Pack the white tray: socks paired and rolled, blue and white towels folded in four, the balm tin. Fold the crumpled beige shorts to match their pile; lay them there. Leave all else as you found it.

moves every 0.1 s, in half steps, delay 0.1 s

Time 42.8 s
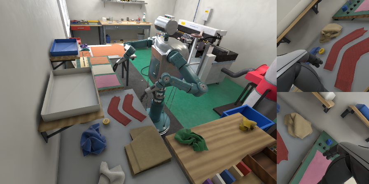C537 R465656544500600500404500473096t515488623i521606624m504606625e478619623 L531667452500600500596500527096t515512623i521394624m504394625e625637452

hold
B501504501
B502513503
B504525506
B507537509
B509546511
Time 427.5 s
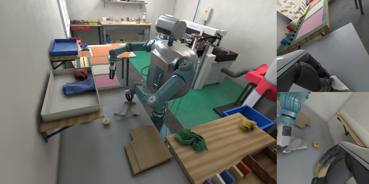C537 R452658514499600492490491401039t515520624i521574625m504574625e487614604 L493705489508599494578490439000t517464625i521451625m507453624e538639413

R500500500e506480498 L501500502e509478511
Re505482497 Le508480509
R500498500 L500498500
Re503492501 Le504490502
hold
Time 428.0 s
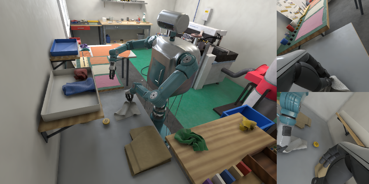C537 R452658514499600491490491401039t515520624i521574625m504574625e488610604 L493705490508599494578490439000t517464625i521451625m507453624e540635415

hold
hold
hold
Rt500502500i500498500m500498500
Rt500504500m500499500 Lt501475489i498514493m498503497
Rt500501500m500498500 Lt499495497i500495499m498489501
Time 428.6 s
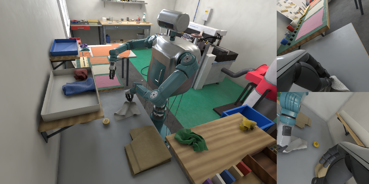C537 R451658514499600491490491401037t515521624i521573625m504573625e488610604 L493705490508599494578490439000t517464625i522450625m506452624e540635415

Rm500499500 Lt498512500i500480500m499481502
Rt500499500 Lt498517500i499481500m499477501
Lt499517501i498481500m499485501
Lt500508500i499492500
Lt500502500i500498500m500498500
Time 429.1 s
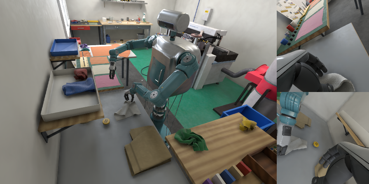C537 R451658514499600491490491401036t515521624i521572625m504572625e488610604 L493705490508599494578490439037t515479624i521427625m504428625e540635415

Lt500499500
Li500501500
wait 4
L500498500
hold
L500498500
L500494500
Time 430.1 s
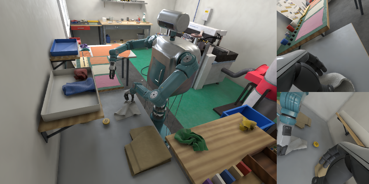C537 R451658514499600491490491401036t515521624i521572625m504572625e488610604 L493705490508599494578490439036t515479624i521428625m504428625e540635415

L500488500
L499482503
L498478504
L499474503
L499472503
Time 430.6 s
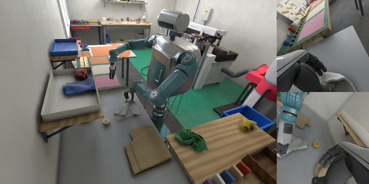C537 R451658514499600491490491401036t515521624i521572625m504572625e488610604 L493700490508599494578490439036t515479624i521428625m504428625e539633414

L497472495501504502500
R502502499 L496472486503508505500
R512512492500504500500 L495470474505508504500
R523524485502510499500 L493468464505510504500
R530530480502512499500 L487470456506510506500
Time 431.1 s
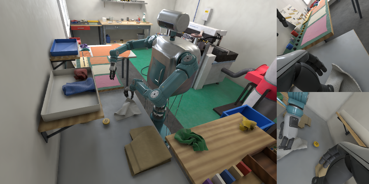C537 R454661512499600492486492401036t515521624i521572625m504572625e489611604 L492692485504600496575494434036t515479624i521428625m504428625e539628407

R532532476502512499500 L486474449506510506500
R533532473502512499500 L486480447505510504500
R536532474503514501500 L485484448503510505500
R536532471503514501500 L484494446502512503500e508464466
R539532469500512500500 L482502444503514501500e503460469
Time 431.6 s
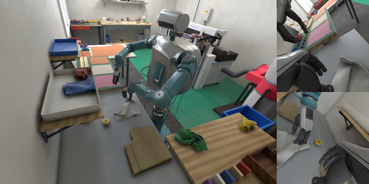C537 R463669506498600494475494403036t515521624i521572625m504572625e489617601 L488687472500600500568500427036t515479624i521428625m504428625e543620396

R538534467500512500500 L481506438503514501500e503462472
R540534466502512499500 L479508435503514501500e503466476
R545534463502516499500 L478510433503514501500e504470481
R547536459502522499500 L476512432502514503500
R551538454503526498500 L477514436502516503500
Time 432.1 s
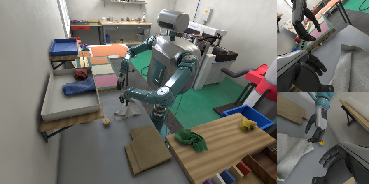C537 R474679496499600496461495408036t515521624i521572625m504572625e493629593 L482689455498600503558503418036t515479624i521428625m504428625e544612390

R555538449504526499500 L479516442503516501500
R557538445503526501500 L481518450503516501500
R557538445502526499500 L482516459501516502500
R556536446502524499500 L486516471501512502500
R554534448503524501500 L486518478501508502500
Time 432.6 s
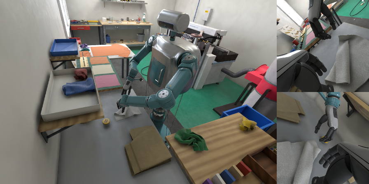C537 R489689482500600498440498420036t515521624i521572625m504572625e503647576 L477693442498600505546506412036t515479624i521428625m504428625e546617391

R550532452503524501500 L488520482
R546528457502524499500 L489522483500504500500
R542524462500522500500e539524450 L488522486500504500500
R537522466499516503500 L490524488500506500500
R534520468498514504500 L491526489
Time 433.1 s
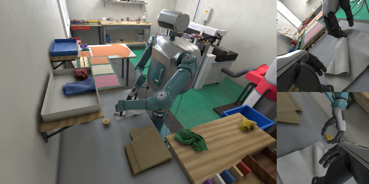C537 R501696471499600500425499434036t515521624i521572625m504572625e514655561 L474699438498600506542506409036t515479624i521428625m504428625e544621396

R533520471497514502500 L494526494501504502500
R533520471498514501500 L496516498
R532518472499514503500
R528516474498514504500
R528516477498514504500
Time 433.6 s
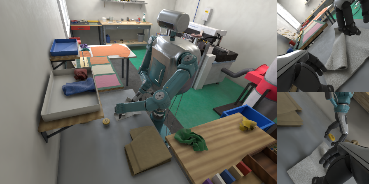C537 R510701464496600498417496444036t515521624i521572625m504572625e524658552 L473703437497600507540507409036t515479624i521428625m504428625e543624399

R524514479497514502500
R523512480497514502500
R521510484499514503500
R517506486499512503500
R511504491498508501500
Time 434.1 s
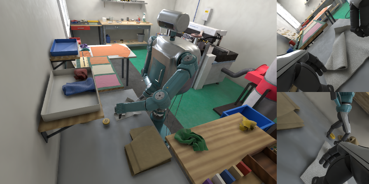C537 R515704459494600497411493456036t515521624i521572625m504572625e532659544 L473703437497600506540507409036t515479624i521428625m504428625e543624399

R505502497
L500500500
hold
L500502500
R502510503500504500500 L500514500
R504522509500506500500 L500526500500498500500
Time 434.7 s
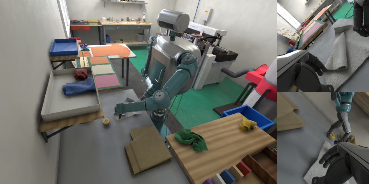C537 R516704458494600497410493457036t515521624i521572625m504572625e533659544 L473703437497600506540507409036t515479624i521428625m504428625e543624399

R506524508500508500500 L500530500
R504522507500510500500e503500498 L500528500
R502518503e495498496 L500522500
R500516500e489498498 L499518498
R500514500e486498497 L500516500499498498500
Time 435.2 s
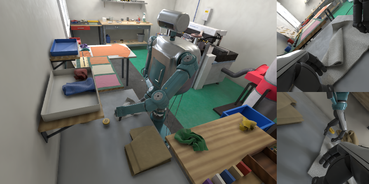C537 R517711460494600497407493463036t515521624i521572625m504572625e534659544 L473711437497600507541507409036t515479624i521428625m504428625e542628404

R500512500e486498497 L500512500
R498510501e492498498 L500508500
R500508500 L500506500
L500506500
hold
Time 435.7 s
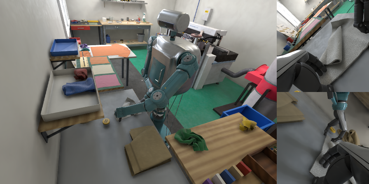C537 R517712460494600497407493463036t515522624i521572625m504572625e532658543 L473712437498600506542507410036t515479624i521428625m504428625e541629406

hold
R498506501t501504500i500495500m500495500 L499506503501500502500t500495500i500505500m500504500
R496506501501500502500 L498506504
R493506500499500503500i500495500m500495500 L497506507i500505500m500504500
R492506498t501505500i500495500m500495500 L497506507504502502500t500495500i500506500m500504500
R492506498499500506500i500495500m500495500 L497506507t500495500i500506500m500504500
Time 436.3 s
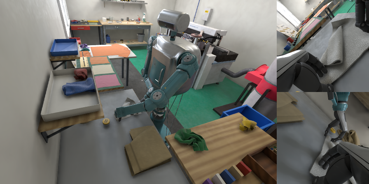C537 R516712460493600497407492463029t515523624i521566625m504566625e531658543 L472712438497600507542508409028t515476625i521434626m504433625e541629406

R490506499t500505500i500495500m500495500 L500506507506500501500t500495500i500506500m500504501
R490506499499500506500t500506500i500495500m500495500 L498506508507500503500t500494500i500506500m500504501
R490508499499500506500t500506500i500495500m500495500 L499508506507500503500t500494500i500506500m500505500
R490508499498500508500t500507500i500495500m500495500 L500508507507500503500t500493500i500506500m500506500
R490508499497502509500t501508500i500494500m500495500 L500508507508500504500t500492499i500507499m500506499
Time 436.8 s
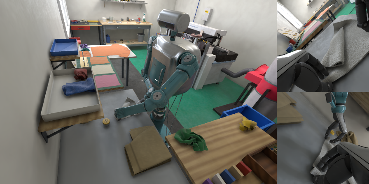C537 R515712459489599495408488463017t514526625i521559626m504558626e531658543 L471712439495599511542512410016t515472625i521443626m504440626e541630407

R491508501498502508500t501508500i500494500m500494500 L499508506507500503500t500492499i500507499m500505499
R494510502499500506500t501508500i500494500m500494500 L501508504506500501500t500493500i500506500m500505500
Rt500508499i500494499m500494499 Lt500495500i500505500
Rt500509499i500493498m500494499 Lt500493500i500505499m500504501
Rt500509499m500495500 Lt500491499m500505500
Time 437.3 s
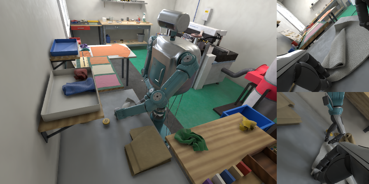C537 R514712458486599493408484463003t514533626i521551626m504551626e531658543 L471712440493599514542516411003t515467626i521450626m504447626e541631408

Rt501510498m500498499 Lt500495498i500502499m500506499
Rt503523492i498487495m501492496 Lt501487497i499506498m500504498
Rt504535485i497479490m501488493 Lt502475491i498514494m500508495
Rt505538482i498476488m501487493 Lt504463485i497520490m501511494
Lt504461482i496523488m501512493
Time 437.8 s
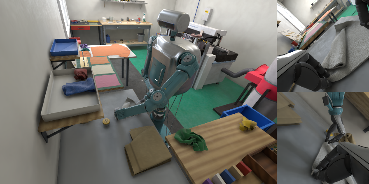C537 R514712458486599493408484463000t514535626i521550625m504549626e531658543 L471712440493599514542516411000t516465626i523451625m504449626e541631408

Lt504462482
hold
hold
R497506502501500502500 L499506503
R495498503501496502500 L498498501500498500500
R494488506502492499500 L500488500500496500500
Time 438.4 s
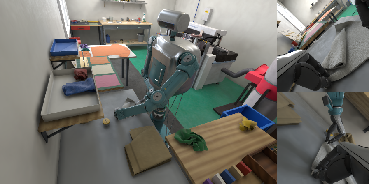C537 R514712459485599494409484463000t515535625i521550625m507549626e531658543 L471712440493599514542516411000t515464626i522450626m502451625e542631408

R496478508502490499500 L499478498499494498500
R496472508502492499500 L499472498497494499500e506478470
R494472509502492499500 L501472497497494499500
R491472511501490497500 L501472497499492498500
R491472515501484497500 L501470497499486498500
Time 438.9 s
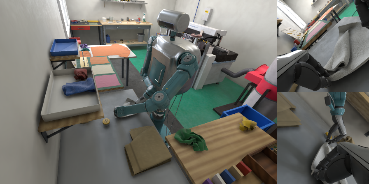C537 R512706461487599494412485455000t515535625i521550625m507549626e527658548 L471706439493599512547514413000t515464626i522450626m502451625e544627400

R489470519502480499500e462494533 L502470499499480498500
R485470524503478498500 L504470499499478498500
R480470528503476498500 L504468499499478498500
R478468532502476496500 L506466501499478498500
R477468534502476496500 L508466502498478497500
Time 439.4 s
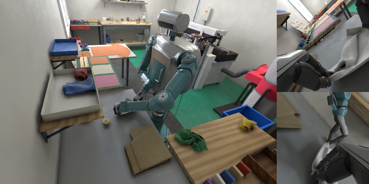C537 R509698466490599493420488441000t515535626i521550625m507549626e519657556 L472698439493599510561512421000t515464626i522450626m502451625e547621393

R475468535503476498500 L508466502498478497500e492440474
R474466537502478499500 L508466502498476497500e488436479
R473466535502478496500 L511466502498476497500
R473466532502476496500 L512466504499478498500
R475466528503476498500 L512468504499478498500
